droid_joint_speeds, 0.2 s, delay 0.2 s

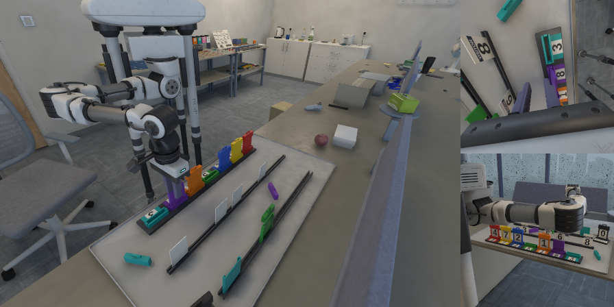R joints 70 94 -86 113 96 -92 -71, 679 -103 126, -1 1 -100, -91 -42 0, 26. Torso joints 576. Base. Camera 1147 -172 567, -73 39 -56, 46 89 2

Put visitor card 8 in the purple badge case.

[-0.48, 0.06, -0.12, -0.97, 0.00, 0.04, -0.49, 0.77, -0.007, 0.000, 0.000, 0.00]
